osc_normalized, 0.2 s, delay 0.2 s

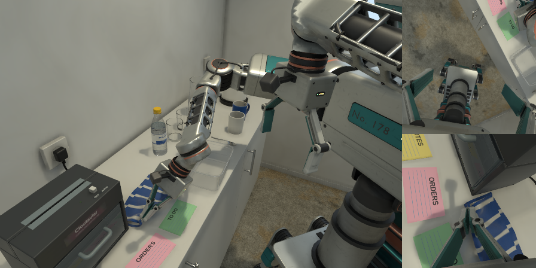R 714 -196 44, 56 -1 -83, 55 -74 38, 2. L 418 -14 349, 0 0 -100, 0 -100 0, 144. Camera 745 336 656, -30 -80 -53, -94 33 3

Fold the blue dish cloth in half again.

[-0.009, 0.018, -0.029, -0.019, -0.024, -0.015, 0.99, 0.000, 0.001, 0.000, 0.000, 0.000, 0.000, -1.00]
